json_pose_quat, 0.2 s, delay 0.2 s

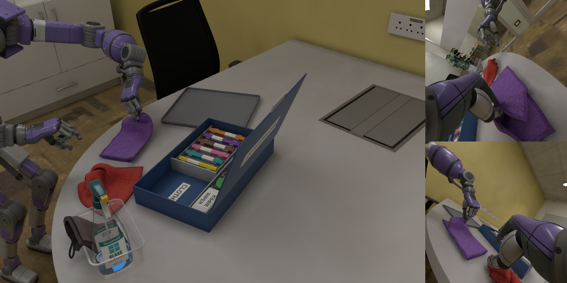R 511 -102 102, 52 37 -77, 62 44 64, 17, tips 15 24 124, 15 69 125, 6 44 74, -10 40 66. L 612 140 72, 34 -8 -94, 0 100 -9, 0, tips 16 -38 123, 17 -55 125, 7 -45 63, -10 -43 56. Base. Camera 1321 -1018 847, -29 78 -56, 95 32 -4
{"right": {"position": [0.511, -0.102, 0.102], "rotation": [0.157, 0.431, 0.835, 0.305], "gripper": 0.017, "thumb": [0.015, 0.024, 0.124], "index": [0.015, 0.069, 0.125], "middle": [0.006, 0.044, 0.074], "ring": [-0.010, 0.040, 0.066]}, "left": {"position": [0.612, 0.140, 0.072], "rotation": [0.174, -0.010, 0.984, -0.042], "gripper": 0.000, "thumb": [0.016, -0.038, 0.123], "index": [0.017, -0.055, 0.125], "middle": [0.007, -0.045, 0.063], "ring": [-0.010, -0.043, 0.056]}, "base": [0.000, 0.000, 0.000]}

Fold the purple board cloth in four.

{"right": {"gripper": 0.018, "thumb": [0.015, 0.023, 0.124], "middle": [0.006, 0.044, 0.073], "ring": [-0.010, 0.040, 0.065]}, "left": {"position": [0.612, 0.137, 0.073], "thumb": [0.017, -0.051, 0.119], "index": [0.018, -0.043, 0.120], "middle": [0.007, -0.044, 0.063]}}
